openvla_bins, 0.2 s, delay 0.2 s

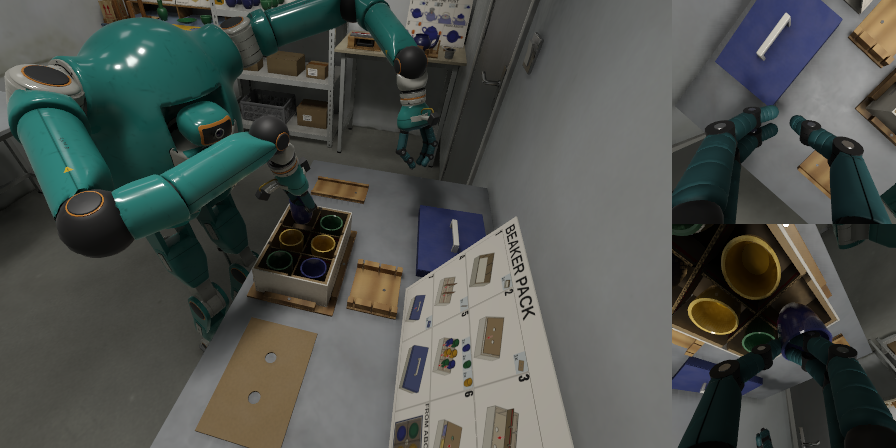R -73 -46 814, 20 49 85, -61 -61 50, 2, tips 0 -10 145, 12 10 146, -12 9 147. L 211 -163 881, 17 87 47, -90 33 -27, 12, tips 0 15 146, 12 -14 146, -12 -14 147. Base. Camera 645, 3 -74 -67

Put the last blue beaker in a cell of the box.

128 138 137 128 128 128 0 128 128 128 128 128 128 128 128 128 128 128 128 128 128 128 25 128 128 128 128 128 128 128 128 128 128 128 128
